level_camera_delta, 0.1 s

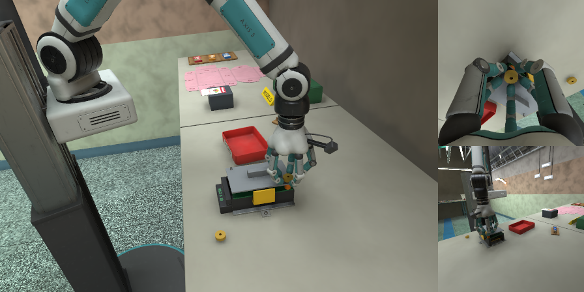R 139 462 579, 0 100 0, -100 0 6, 35, tips 0 -26 146, 24 -8 147, 15 21 147, -15 21 147, -24 -8 147. Base. Camera 555, -5 52 85, 100 9 0

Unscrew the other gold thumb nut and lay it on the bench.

R500500500500500500493t500504500i496501500m498496500r503497500l504502500 B500500500
